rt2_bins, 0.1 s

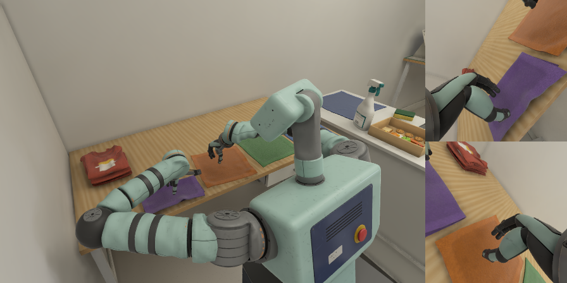R 553 -18 879, 2 0 -100, 99 10 2, 33, tips 13 16 105, 18 62 106, 4 62 105. L 522 206 860, 0 12 -99, -99 16 2, 38, tips 13 -14 104, 18 -65 105, 3 -65 105. Base. Camera -162 439 1523, 71 -44 -55, -55 -83 -4

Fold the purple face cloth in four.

0 135 114 128 128 128 128 148 128 128 128 128 128 128 128 128 128 130 117 129 134 126 130 134 128 128 128 128 128 128 128 128 128 128 128 128
